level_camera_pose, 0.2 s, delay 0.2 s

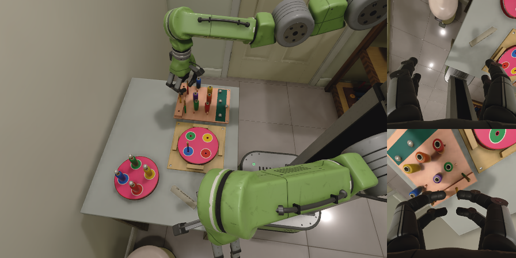R -41 596 542, -1 100 -1, -64 -1 -77, 17, tips 18 -17 130, 18 17 130, -18 16 130, -18 -16 131. L 49 532 57, 1 100 0, -26 0 96, 126, tips 18 74 147, 18 -74 147, -18 -74 147, -18 74 147. Base. Camera 696, -1 86 51, 100 1 0
R490649386499600499436499423017t500500500i500500500m500500500r500500500 L512633264501600500474500596126t500500500i500500500m500500500r500500500 B500500500

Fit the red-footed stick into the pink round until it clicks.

R490650401500600500428500431018
